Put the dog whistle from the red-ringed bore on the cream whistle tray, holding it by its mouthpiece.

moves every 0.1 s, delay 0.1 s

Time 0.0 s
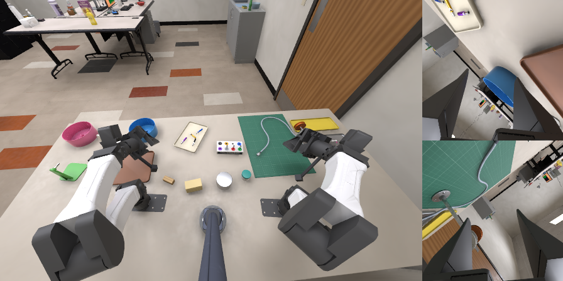C553 R586628341475546585407463493075 L426634346515553584420556479075

hold
R493501503499498498500
R483502508497496496460
R469502511495493493460
R455502512494490490466
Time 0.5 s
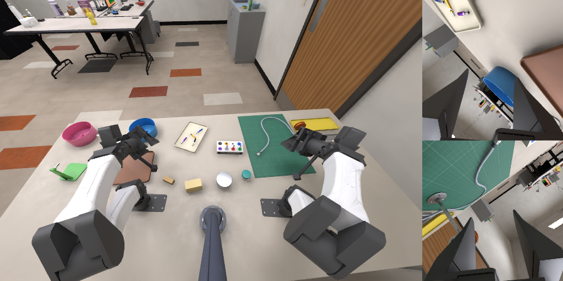C553 R580629344474550582406467490042 L426634346515553584420556479075

R446502508493489488500
R443502503493488487500
R443502498493488487500
R444504494492488487500
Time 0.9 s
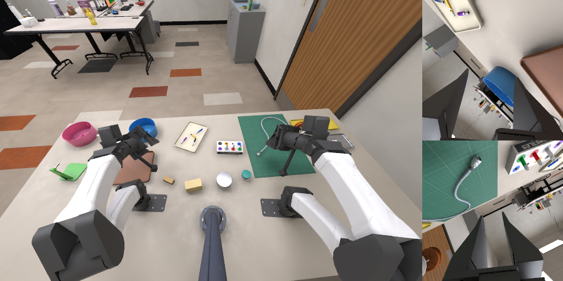C553 R559630345470562573404481477030 L426634346515553584420556479075

R445507492492488487500
R445511492492488487500
R450514495492489488500
R458515499493490489500
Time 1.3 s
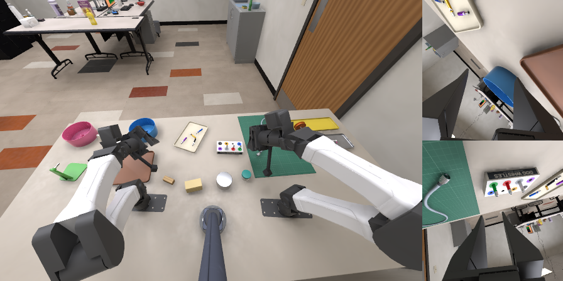C553 R539633343471573561407493464030 L426634346515553584420556479075

R469514501495492491500
R479512501496494493500
R487508501
hold
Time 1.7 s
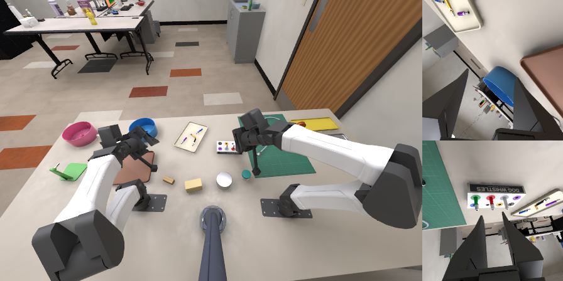C553 R530637344473579555410500456030 L426634346515553584420556479075

hold
R499500501500500500500
hold
R500499501500500500500
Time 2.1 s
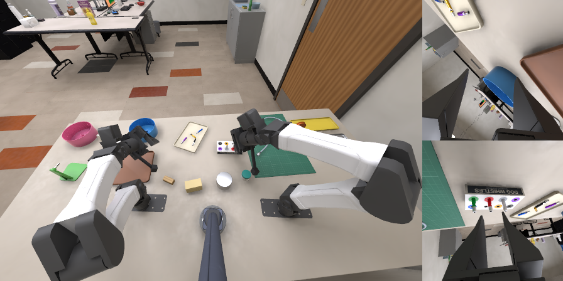C553 R529638344473580554410500456030 L426634346515553584420556479075

R499502508500500499500
R498508518501500498492
R497513524502500498500
R496516524502500498500
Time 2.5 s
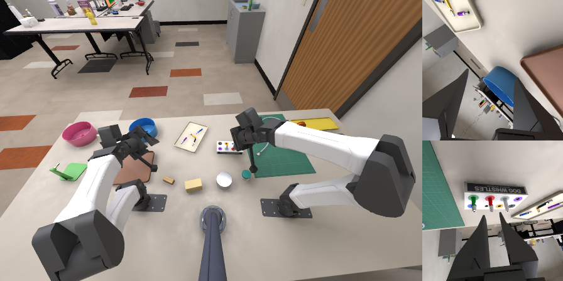C553 R529640349475580555410502456022 L426634346515553584420556479075

R496515519
R496512513
R497507507
hold
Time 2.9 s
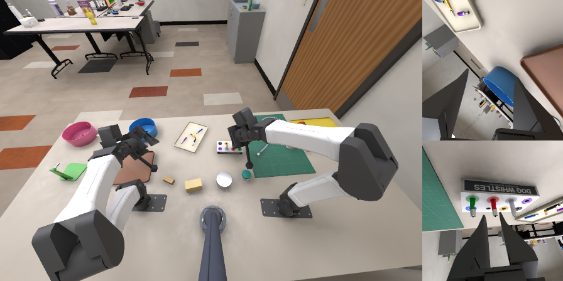C553 R527645354476579556410504457022 L426634346515553584420556479075

hold
R499500501500499500497
R497501500500499500496
R496501500
R497501500501500500497
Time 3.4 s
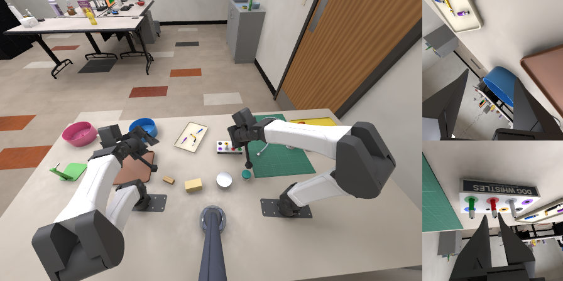C553 R527646354476579556410504456018 L426634346515553584420556479075

hold
hold
R500500500500500500497
hold
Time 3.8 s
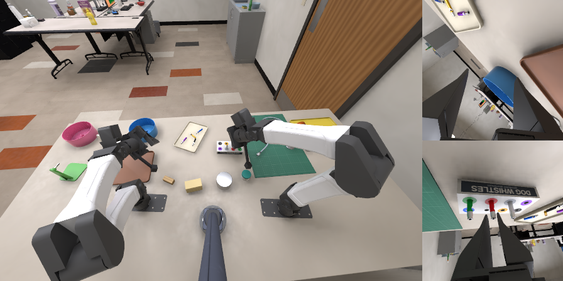C553 R526646354476579556410504456012 L426634346515553584420556479075

R500500500500501500497
hold
R500500500500500500497
hold
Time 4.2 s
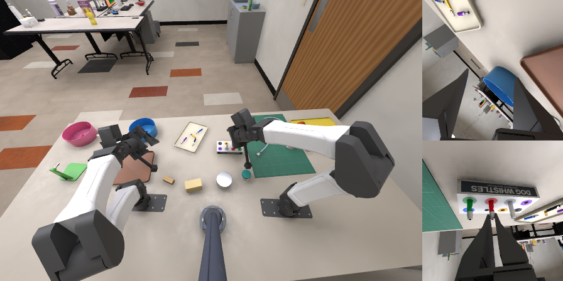C553 R526646354476579556410504456007 L426634346515553584420556479075

R500499500
R500495500
R500491500
R500484501
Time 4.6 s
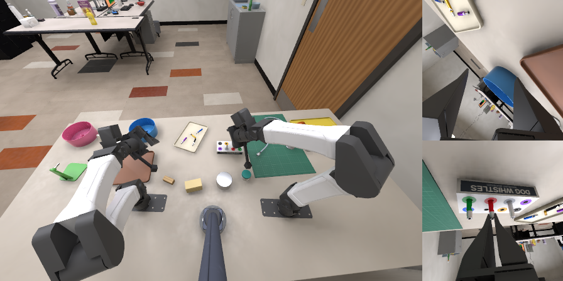C553 R526645354476579556410504456007 L426634346515553584420556479075

R499478502499501500500
R498473502497504503500
R496471503494507506500
R488472507491510509500
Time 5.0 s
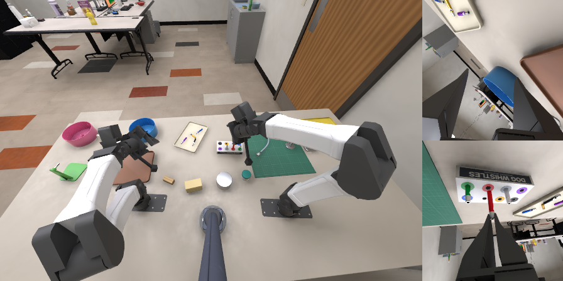C553 R525636355476580555409501459007 L426634346515553584420556479075

R480474513489512511500
R474482519487513512500
R471490523487513512500
R469497524487514511500
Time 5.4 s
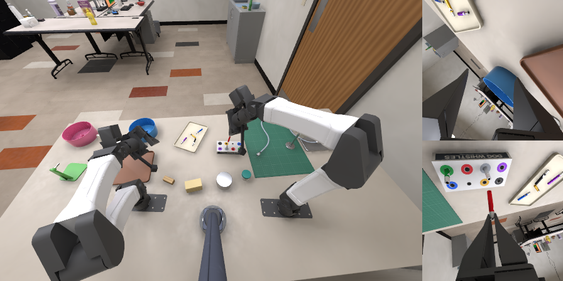C553 R518628360472584547405483474007 L426634346515553584420556479075

R467501524487514511500
R467505522487513511500
R467508521487513512500
R468510521487513512500
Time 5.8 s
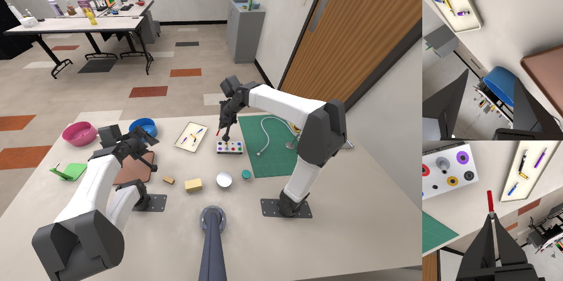C553 R505628369467586538406466495007 L426634346515553584420556479075

R469511522487514512500
R469512523487514511500
R469514522487514511500
R469515521487513512500
